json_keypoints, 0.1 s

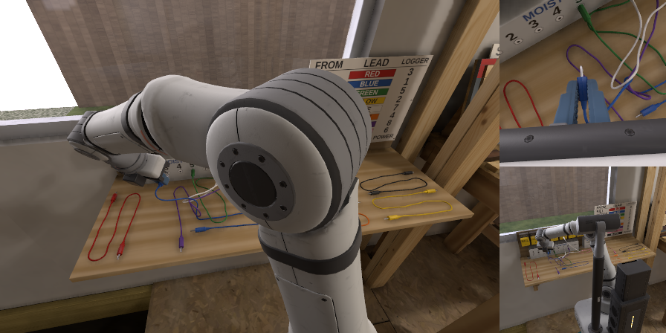R 486 303 123, 45 -20 -87, -40 -92 0, 11. Base. Head -9 38. Camera 9 137 514, 78 -12 -61, -15 -99 0
{"arm": {"points": [432.1, 326.7, 227.6, 492.2, 316.8, 123.1, 480.0, 288.6, 123.2]}, "base": [0.0, 0.0, 0.000], "head": [-0.152, 0.660]}

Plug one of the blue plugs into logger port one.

{"arm": {"points": [453.4, 372.4, 198.5, 513.1, 369.3, 94.0, 508.6, 349.8, 93.9]}, "base": [-0.1, 0.0, 0.000]}
